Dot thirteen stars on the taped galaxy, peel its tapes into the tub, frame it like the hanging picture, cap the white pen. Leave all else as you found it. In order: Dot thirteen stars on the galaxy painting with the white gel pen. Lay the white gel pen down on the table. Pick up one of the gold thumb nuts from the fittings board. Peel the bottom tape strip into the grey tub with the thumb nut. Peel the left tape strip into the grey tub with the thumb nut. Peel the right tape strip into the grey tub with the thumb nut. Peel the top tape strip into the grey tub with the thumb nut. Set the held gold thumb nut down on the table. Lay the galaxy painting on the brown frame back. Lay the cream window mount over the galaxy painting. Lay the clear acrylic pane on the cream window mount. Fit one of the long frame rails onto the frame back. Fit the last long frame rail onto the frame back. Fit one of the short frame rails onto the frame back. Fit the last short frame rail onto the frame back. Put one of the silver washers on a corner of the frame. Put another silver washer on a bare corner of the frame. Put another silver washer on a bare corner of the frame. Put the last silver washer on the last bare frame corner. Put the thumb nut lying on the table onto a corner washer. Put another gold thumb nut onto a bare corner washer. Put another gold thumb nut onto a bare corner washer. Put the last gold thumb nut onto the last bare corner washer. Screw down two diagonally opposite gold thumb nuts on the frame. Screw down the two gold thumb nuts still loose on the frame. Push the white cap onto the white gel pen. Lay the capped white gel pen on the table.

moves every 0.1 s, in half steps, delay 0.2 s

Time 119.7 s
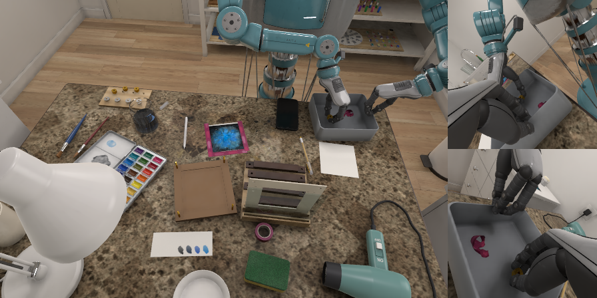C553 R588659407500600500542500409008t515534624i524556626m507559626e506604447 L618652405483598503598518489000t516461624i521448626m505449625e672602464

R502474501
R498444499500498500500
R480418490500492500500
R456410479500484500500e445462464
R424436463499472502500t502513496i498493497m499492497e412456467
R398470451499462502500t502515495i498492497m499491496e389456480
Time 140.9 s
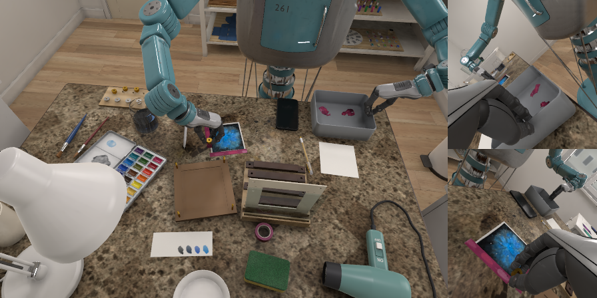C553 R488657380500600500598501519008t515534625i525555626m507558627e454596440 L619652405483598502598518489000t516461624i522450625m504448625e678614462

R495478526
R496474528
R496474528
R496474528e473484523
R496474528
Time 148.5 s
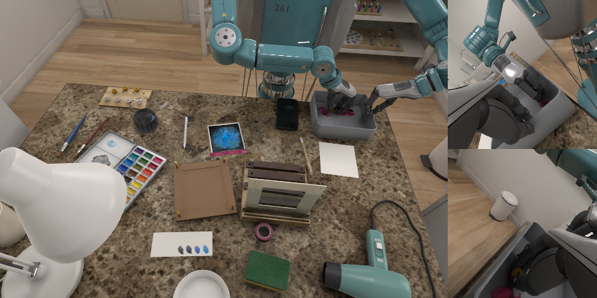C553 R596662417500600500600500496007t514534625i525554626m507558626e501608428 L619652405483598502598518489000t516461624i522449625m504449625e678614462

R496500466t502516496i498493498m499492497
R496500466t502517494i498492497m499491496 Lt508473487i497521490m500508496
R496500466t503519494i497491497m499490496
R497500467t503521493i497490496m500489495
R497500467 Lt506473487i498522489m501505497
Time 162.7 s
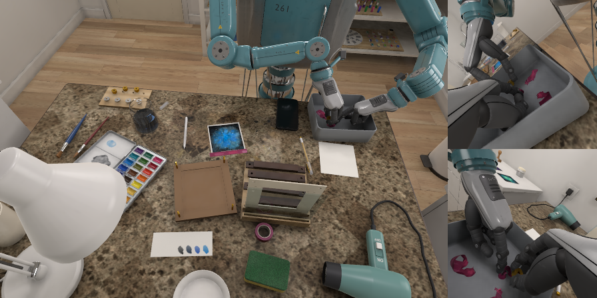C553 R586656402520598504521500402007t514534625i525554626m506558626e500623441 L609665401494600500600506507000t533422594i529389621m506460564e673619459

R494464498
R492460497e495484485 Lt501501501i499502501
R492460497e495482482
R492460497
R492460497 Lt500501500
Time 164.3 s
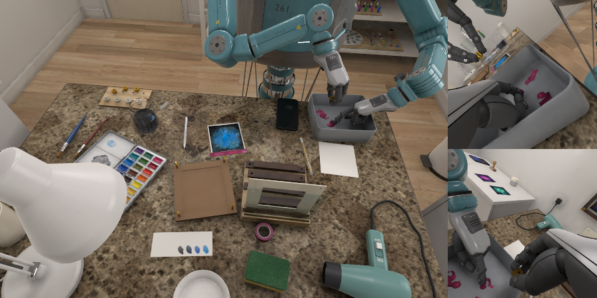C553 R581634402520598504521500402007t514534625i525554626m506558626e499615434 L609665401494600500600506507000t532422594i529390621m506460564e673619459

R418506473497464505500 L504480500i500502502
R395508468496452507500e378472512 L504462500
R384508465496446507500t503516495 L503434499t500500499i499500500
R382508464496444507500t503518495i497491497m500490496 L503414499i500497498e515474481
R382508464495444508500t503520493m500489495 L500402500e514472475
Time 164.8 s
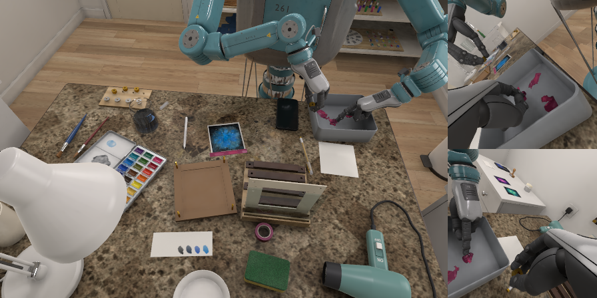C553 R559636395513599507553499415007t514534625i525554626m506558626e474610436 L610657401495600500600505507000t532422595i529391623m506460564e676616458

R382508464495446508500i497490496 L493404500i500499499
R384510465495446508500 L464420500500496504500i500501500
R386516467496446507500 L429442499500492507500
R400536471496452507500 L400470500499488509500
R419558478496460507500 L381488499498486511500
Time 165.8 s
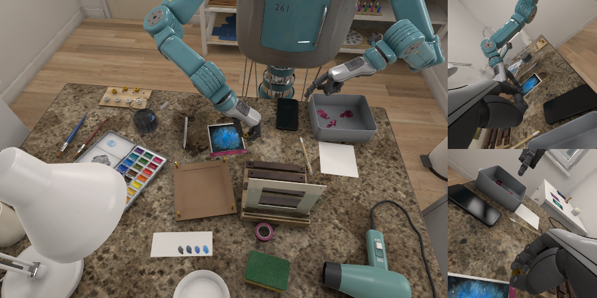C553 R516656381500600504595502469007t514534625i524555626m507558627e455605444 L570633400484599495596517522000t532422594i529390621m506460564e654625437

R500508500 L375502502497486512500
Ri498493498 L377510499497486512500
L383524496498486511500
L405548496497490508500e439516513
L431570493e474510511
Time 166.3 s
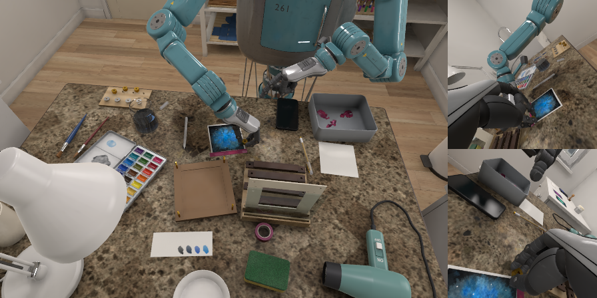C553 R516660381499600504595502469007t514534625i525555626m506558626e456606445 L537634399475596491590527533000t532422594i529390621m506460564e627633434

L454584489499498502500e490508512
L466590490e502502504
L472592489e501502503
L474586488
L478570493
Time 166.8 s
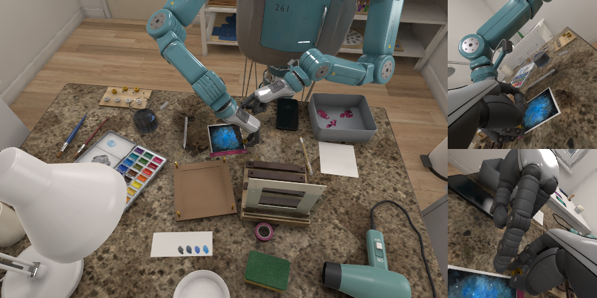C553 R516660381499600504595502469007t514534625i525554626m506558626e456606445 L524654396473596489589529535000t532422594i529390621m506460564e623634435

L484550495
L491526496
L498510499
hold
hold
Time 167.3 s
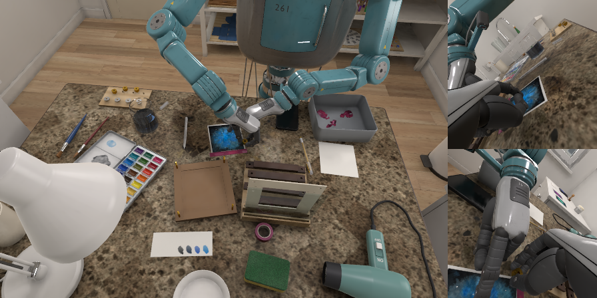C553 R516660381499600504595502469007t514534625i525554626m506558626e456606445 L520666395473596489589529535000t532422594i529390621m506460564e620635437

L500504500
L500508500
L500514500
L501516498
L501514498
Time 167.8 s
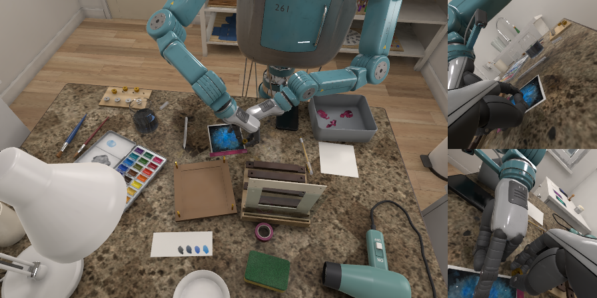C553 R516660381499600504595502469007t514534625i525554626m506558626e456606445 L520667395473596489589529535000t532422594i529390621m506460564e620635437

L500510500
L500508500
hold
L500506500500500500500
Li500501501
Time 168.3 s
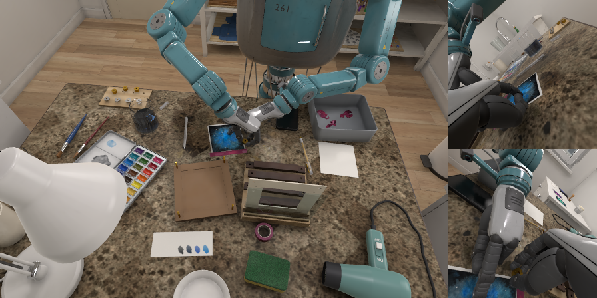C553 R516660381499600504595502469007t514534625i525554626m506558626e456606445 L520669395472595489589530535000t532422594i529389621m506460564e620635438

hold
hold
R500506500
R500512500 Li501500500
R500518500
R498518499502500501500
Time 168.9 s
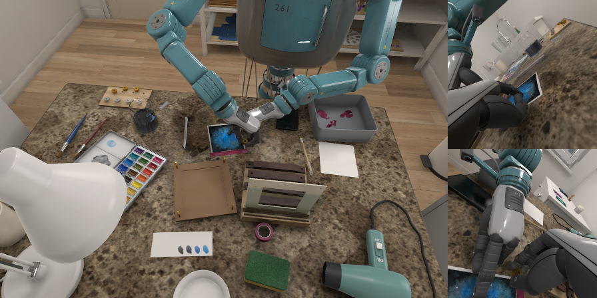C553 R516660381499600504595502469007t514534625i525554626m506558626e456607445 L520669395471595488588531535000t532422594i529390622m506460564e620636438

R498514499t503515496i497492497
R499508497
R499508494t502517495m500491496 Li501500500
R498508492t502519494i497491497m500491496
R498506489t502521493i497490496m500490496 Li501500499
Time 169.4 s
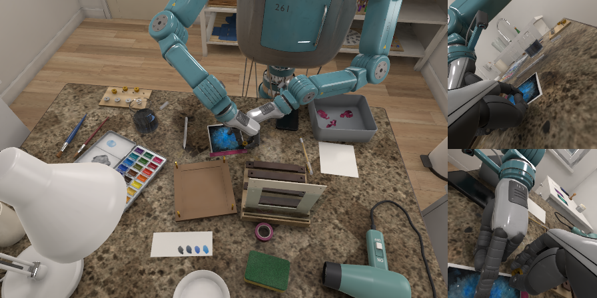C553 R516663381499600505595502469007t515533625i525554626m506557626e458608444 L520669395471595488588531535000t532422594i529389621m506460564e620636438

R499506490
R499506490500500500500 Li500502500
R498506489
R499506490 L500504500501500498500
R499506490
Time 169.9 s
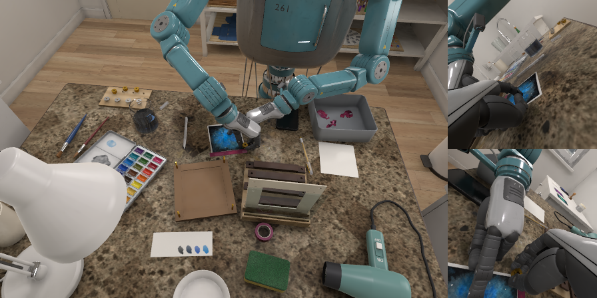C553 R517663379499600505595502469007t516533625i524554626m507556626e459607443 L520669395472595488588531535000t532422594i529389620m506460564e620636438

R498506489 Li501503501
R498506489
R498502492 Li501503502
R499496494
R500490496 Li500504502
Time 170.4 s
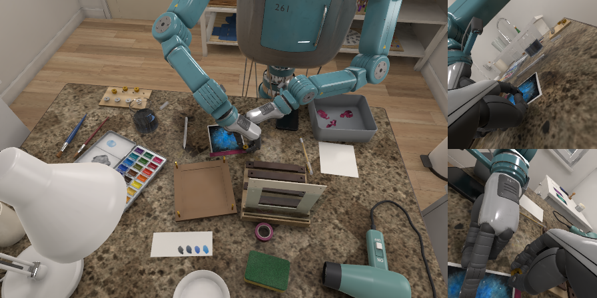C553 R517663377499600505595502469007t516533625i525555626m507556626e461607442 L520669395472595489588531535000t532422594i529389620m506460564e620636438

R507486497498500499500
R516490501496500495500t501517495i498492497m499493496
R522496502495500492500
R519502503495500492500m499492496
R515502503496500495500t501516495
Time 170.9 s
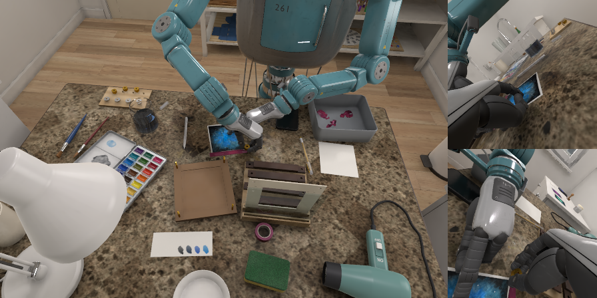C553 R519661377501600503595500469007t515533625i525555626m507557626e461607442 L520669395471595489588531535000t532422594i529390621m506460564e620636438

hold
R502500501
hold
hold
R498506499
R495510497501500498500
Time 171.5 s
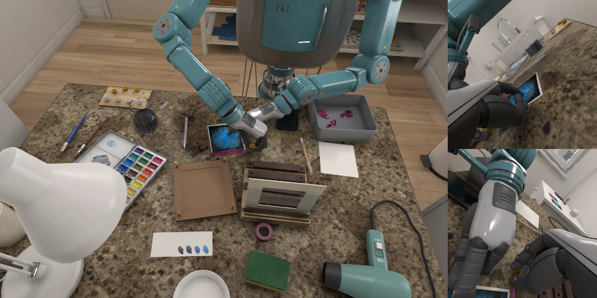C553 R522661377504600501595496469007t515534625i525555626m506557626e461608443 L520669395471595489588531535000t532422594i529390621m506460564e620636438

R495514497
R494514498 Li499503501
R496510500
R492508497t501518494i497491497
R489508498t501519494m499490496
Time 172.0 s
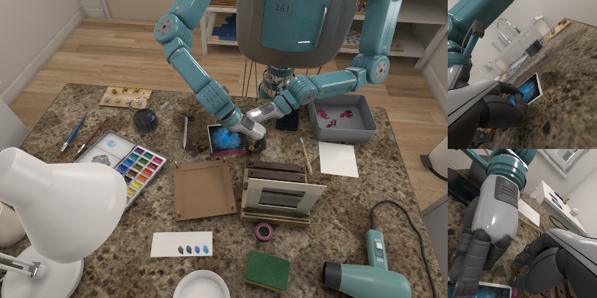C553 R521663377505600501595496469007t515534625i525555626m506557626e461609443 L520669395471595488588531535000t532422594i529390621m506460564e620636438

R487508499t501520493i497489496m499489495
R487508499t501520493 Li500504501
R487508499500500500500
R484508499
R484508499
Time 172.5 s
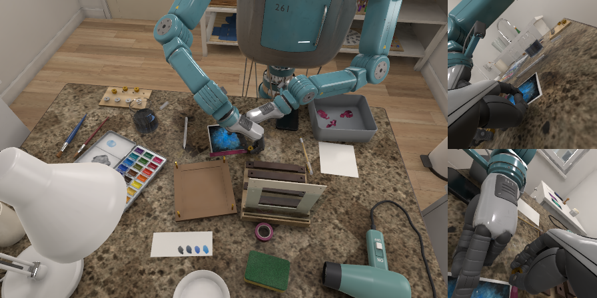C553 R520663376505600501595495469006t516536625i526556627m506558626e461609443 L520669395471595489588531535000t532422594i528390621m506460564e620636438

R484508499
R484508499
R484508499 L500504500i500505502
R486508500
R484508499
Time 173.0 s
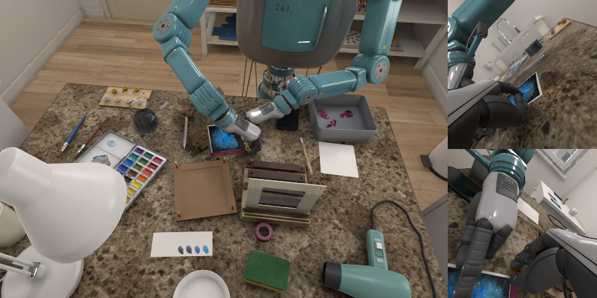C553 R517663376506600501595495469006t516536625i526556627m506558626e460609443 L520669395471595489588531535000t532422594i529390621m506460564e620636438

R484508499
R484508499
R484508499
R484508499
R484508499 Li501504502
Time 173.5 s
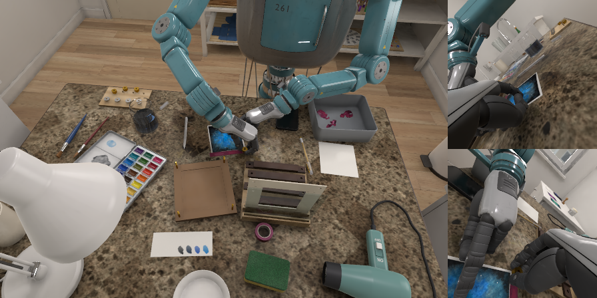C553 R515663376506600501595495469006t516536625i526556627m506558626e459609444 L520669395471595489588531535000t532422594i529390621m506460564e620636438

R487508499
R487508499
R488504500
R488498500 Li500503501
R491494499
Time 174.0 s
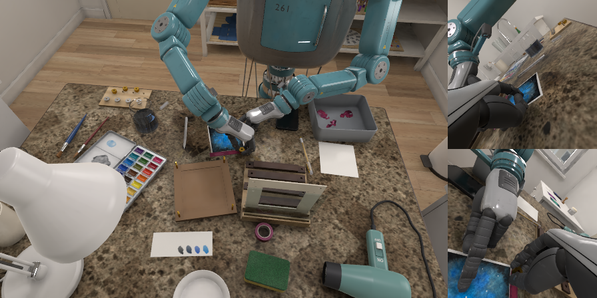C553 R513663375506600501595495469006t516536625i526556627m506558626e459608444 L520669395471595488588531535000t532422594i529390622m506460564e620636438

R494490498t501516494i496490496m500490495
R496486500499500502500t501514495m500491496
R496486500500500504500
R494484498498500506500i498491497
R494482498498500506500
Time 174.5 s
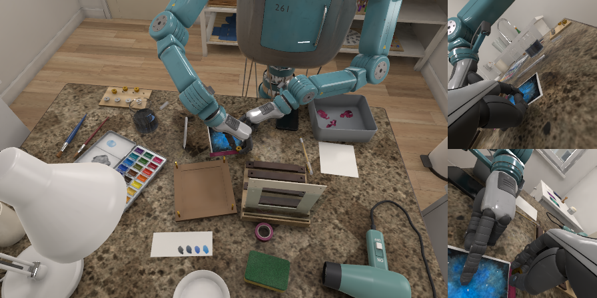C553 R511660375504600501595496469007t515534625i524555626m506557626e457607444 L520669395471595488588531535000t532422594i529391622m506460564e620636438

R494486498500500504500 Li500502500
R496490500501500503500
hold
R500498500
hold
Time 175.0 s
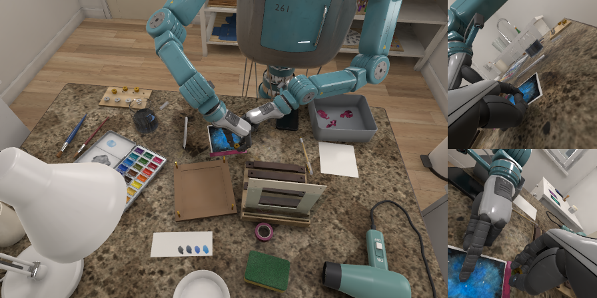C553 R509657375500600500595500469007t515534625i525555626m506557626e456605444 L520669395471595489588531535000t532422594i529390621m506460564e620636438

hold
R508504505502500501500
R517506514
R526510522504500500500
R530516524506500502500 Li500503502
R527522520e504506500
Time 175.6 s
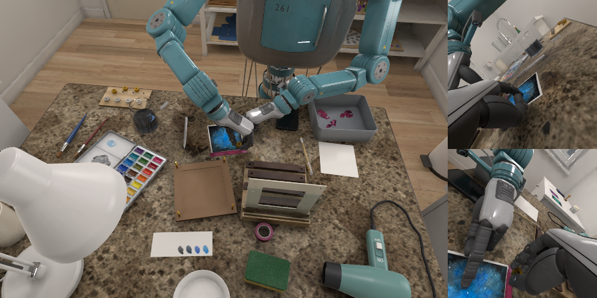C553 R512658377500600501595501469007t515534625i525555626m506557626e456606444 L520669395471595489588531535000t532422594i529390621m506460564e620636438

R517524514503500499500
R506522506 Li501503501
R502516501 Li501502501
R501510498
R500508496t501517495 Li501502500
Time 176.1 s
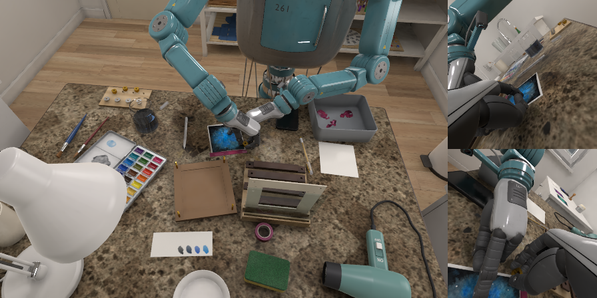C553 R516663381499600504595502469007t515534625i525555626m506557626e457608445 L520669395471595488588531535000t532422594i529390622m506460564e620636438

R500506493t502519494i497491496 Li501501500
R499506490t501521493i497490496m500491496
R499506490 Li500503501
R499506490
R500506488
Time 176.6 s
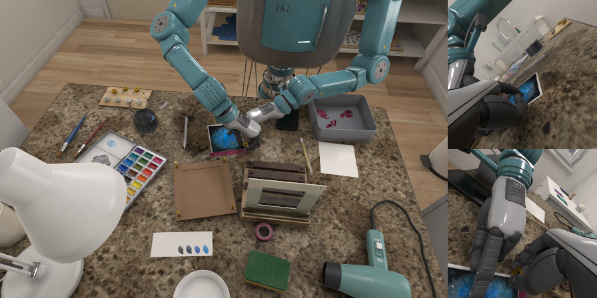C553 R517663380499600505595502469007t516533625i525554626m506556625e459608444 L520669395471595488588531535000t532422594i529390621m506460564e620636438

R499506490
R497506491
R497506491
R497506491501500498500
R497506491
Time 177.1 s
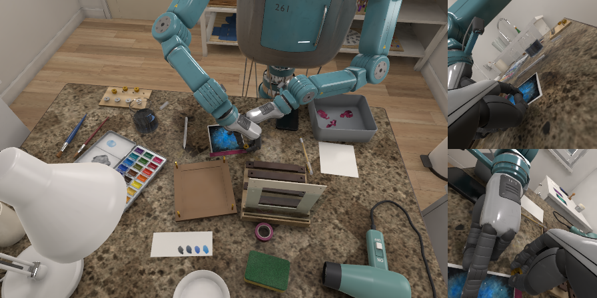C553 R517663378500600505595502469007t516534625i525554626m507556625e460608442 L520669395471595488588531535000t532422594i529390621m506460564e620636438

R497506491 Li501503501
R494506491498500499500
R492506490
R491506492498500499500
R489506491498500499500
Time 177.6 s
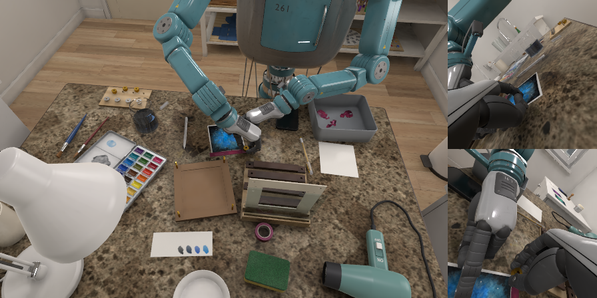C553 R517663376501600505595500469007t517534625i526555626m507556626e461608441 L520669395471595488588531535000t532422594i529390621m506460564e620636438

R488506492497500498500
R488506492
R487506494497502501500
R485506493
R485506493497500501500
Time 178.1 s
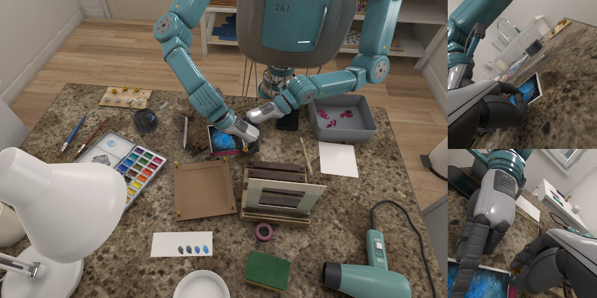C553 R516663375503600503595498469006t517535625i526556626m507557626e461608442 L520669395471595488588531535000t532422594i529390621m506460564e620636438

R484506495
R485506497497500501500
R484506499
R484506499
R486506500498500499500
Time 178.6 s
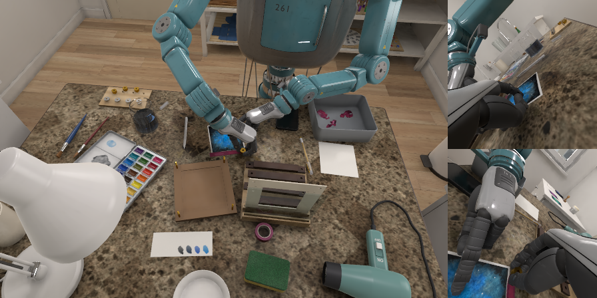C553 R514663374503600501595497469006t517535625i526556626m507557626e460608442 L520669395471595489588531535000t532422594i529390621m506460564e620636438

R484504502
R484504502
R486504503
R488502504 Li500503501
R489500502
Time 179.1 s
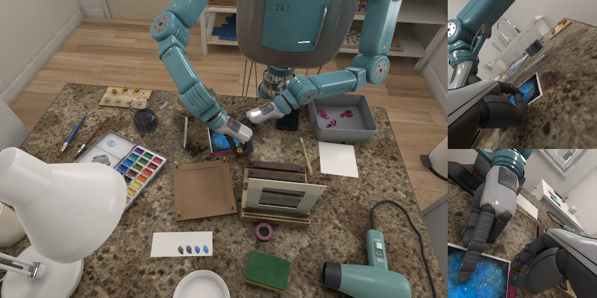C553 R511663374504600500595496469006t516535625i526556626m507558626e459608444 L520669395471595489588531535000t532422594i529390621m506460564e620636438

R490496501
R493490500502500501500t501517494i496490496
R496486500501500503500t501514496i497491497m499491496
R496484500i497491497
R494484501501500503500
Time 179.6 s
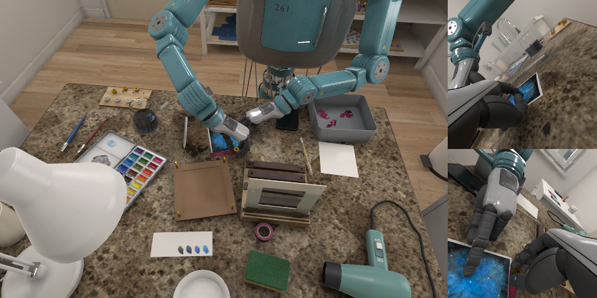C553 R509661375503600501595497469007t515535625i525555626m506558626e457607444 L520669395471595489588531535000t532422594i529390621m506460564e620636438

R494482501500500504500
R497484501
R497488501501500503500
hold
hold
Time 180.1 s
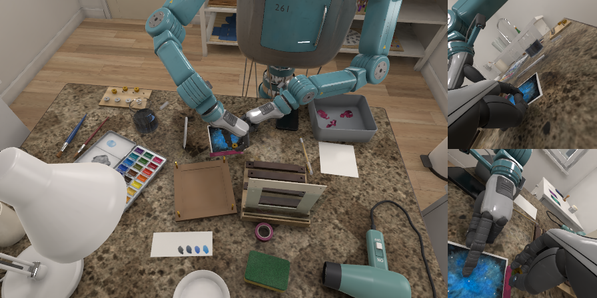C553 R507657375500600500595500469007t515534625i525555626m506557626e456605444 L520669395471595489588531535000t532422594i529390621m506460564e620636438

hold
R510500499
R521500501499500497500
R534500503
R542502506500500496500
R540508504502500494500
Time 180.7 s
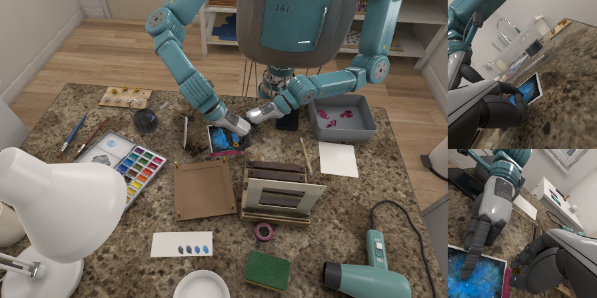C553 R510657375501600500595500469007t515534625i525555626m506557626e457605444 L520669395471595489588531535000t532422594i529390621m506460564e620636438

R530516505502500494500
R518518502
R507516500499500497500
R500510500
R500504500
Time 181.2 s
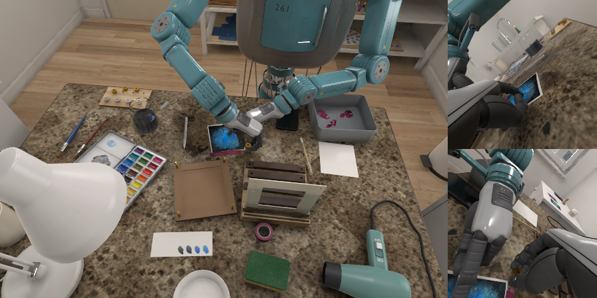C553 R518660376504600501595496469007t515534625i525555626m506557626e460608443 L520669395471595489588531535000t532422594i529390621m506460564e620636438

hold
hold
R497504498
R495510497e498496499
R492514497
R492514497499502497500
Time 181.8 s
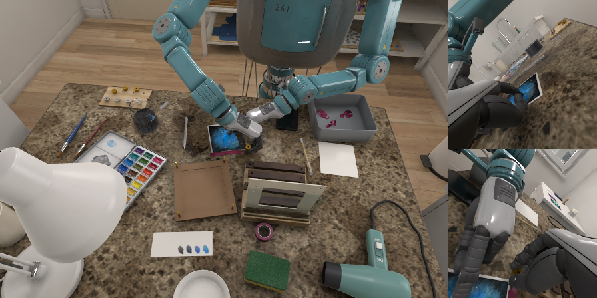C553 R518662376505600501595495469007t515534625i525555626m506557626e460608443 L520669395471595489588531535000t532422594i529390621m506460564e620636438

R494510498
R494508498500500500500t501517495 Li500503502
R491510499t501518494i497490496m500490496
R488510500t501519493m500490495
R487508499t500520493i496488496m500489495 Li501501501
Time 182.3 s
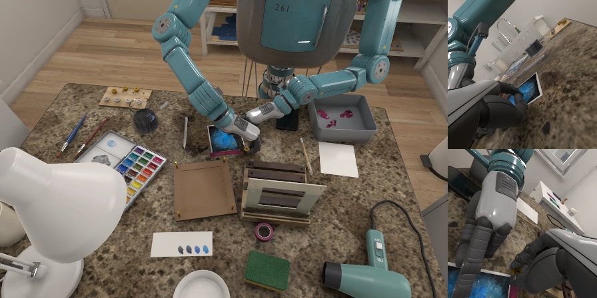C553 R517663376506600501595494469007t517535625i525556627m506558626e460609443 L520669395471595488588531535000t532422594i529390622m506460564e620636438

R487508499t500519493
R484508499i496487495 Li500502501
R484508499 Li500502500
R484508499 Li500503501
R484508499 Li500502500
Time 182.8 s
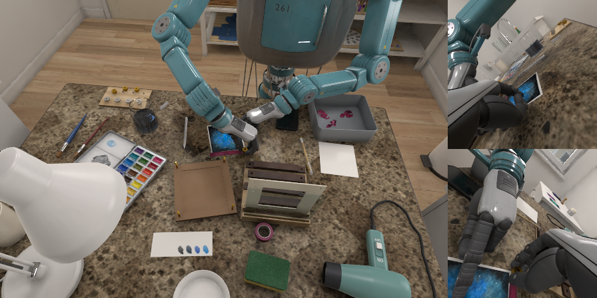C553 R515663375507600501595494469006t517537625i526557627m507558627e459609444 L520669395471595488588531535000t532422594i529390622m506460564e620636438

R484508499 Li501501500
R484508499
R484508499 Li500502500
R482508498 Li500503500
R482508498 Li500504500
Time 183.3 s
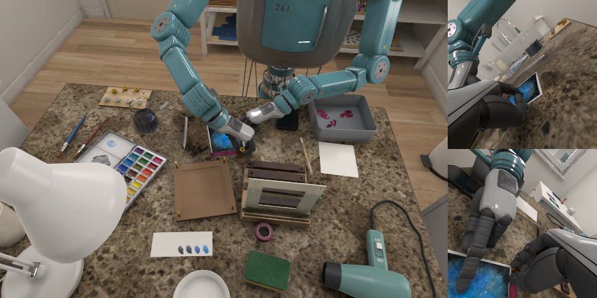C553 R513663375507600501595494469006t517537625i526558627m507558627e459608444 L520669395471595489588531535000t532422594i529389621m506460564e620636438

R482508498 Li500504501
R482508498
R484508499 Li500502501
R484508499 Li500503501
R484508499
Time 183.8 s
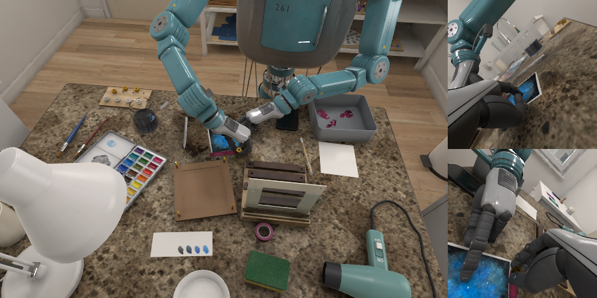C553 R510663374507600501595494469006t517537625i526558627m507559627e458608444 L520669395472595489588530535000t532422594i529389620m506460564e620636438

R484508499 Li500503502
R484508499
R488504500 Li500504502
R488500500 Li500504502
R491496499
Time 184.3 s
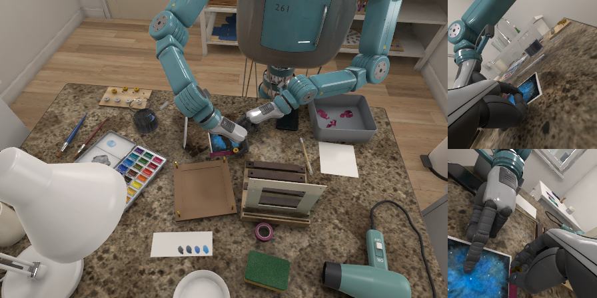C553 R508663374506600501595494469006t517537625i526557627m507558627e458608445 L520669395472595489588531535000t532422594i529390621m506460564e620636438

R493490500 Li500504502
R496486500501500503500t500514496i497490497m499491496 Li500504501
R496484500500500504500 Li500503501
R496484500498500506500
R494484498500500507500t501515495 Li500503501
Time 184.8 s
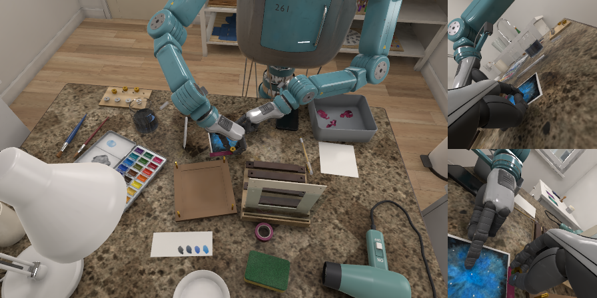C553 R506660374504600501595496469007t515535625i526556627m507558627e456606445 L520669395471595489588531535000t532422594i529390622m506460564e620636438

R496484500501500506500
R497488498500500504500
hold
hold
R500500500
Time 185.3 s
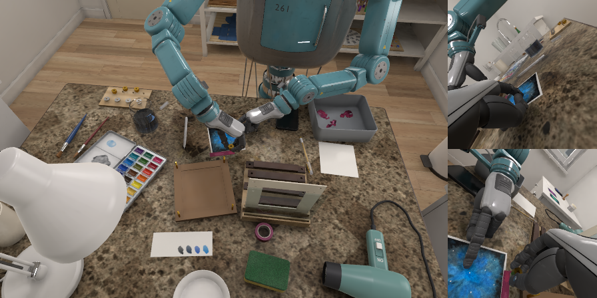C553 R505657374500600500595500469007t515535625i526555627m507558627e455604444 L520669395471595489588531535000t532422594i529390621m506460564e620636438

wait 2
R496496500
R488490500
R482482498
R478480498 Li499503501
R476478496
R476478496
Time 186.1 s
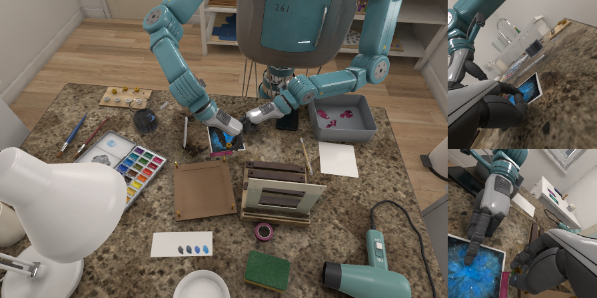C553 R503655374500600500595500468007t515535625i526555627m507558627e454603444 L520669395471595489588531535000t532422594i529390621m506460564e620636438

R476478496
R476478496
R476476496
R476476496
R476478496
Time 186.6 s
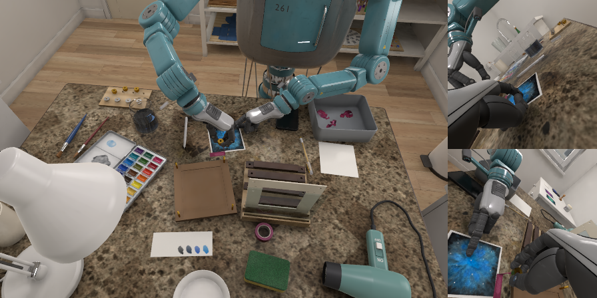C553 R496649373500600500595500469007t515535625i526555627m507558627e451600445 L520669395471595489588531535000t532422594i529390621m506460564e620636438

R476480496
R481482497 Li500503501
R487486499
R494494498
R497498498
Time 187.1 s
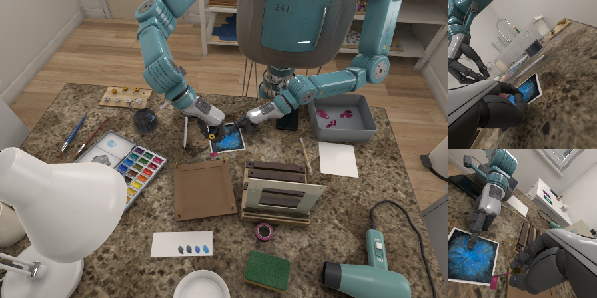C553 R490643372500600500595500469007t515535625i526555627m507558627e449597445 L520669395471595489588531535000t532422594i529390621m506460564e620636438

hold
hold
R497496501
R494492498t503516495
R488486497
